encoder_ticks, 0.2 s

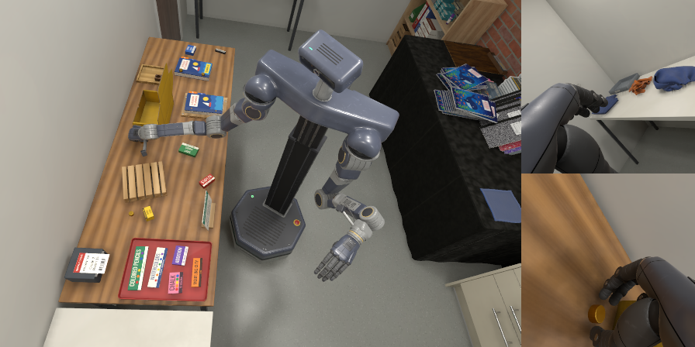R joints 79 39 -33 42 -17 -48 19, 243 -763 19, -42 -17 -89, 40 -92 -1, 33, tips 15 23 124, 24 71 125, 6 72 125, -10 41 66, -21 39 60. L joints 29 9 17 127 54 -85 -39, 439 298 330, 56 -14 -82, -79 20 -57, 96, tips 15 12 123, 21 -106 124, 4 -106 125, -13 -107 122, -28 -104 102. Torso joints 666. Base. Camera 844 106 1322, -51 -15 -85, -50 86 14
2948,2490,1671,2527,1853,1507,2262,33,15,23,124,24,71,125,6,72,125,-10,41,66,-21,39,60,2378,2146,2238,3495,2662,1085,1608,96,15,12,123,21,-106,124,4,-106,125,-13,-107,122,-28,-104,102,666,0,0,2048

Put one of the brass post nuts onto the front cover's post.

2943,2492,1671,2509,1849,1520,2271,34,15,23,124,24,71,125,6,72,125,-10,41,66,-21,39,60,2376,2146,2237,3496,2660,1086,1610,96,15,12,123,21,-106,124,4,-106,125,-13,-107,122,-28,-104,102,666,0,0,2048
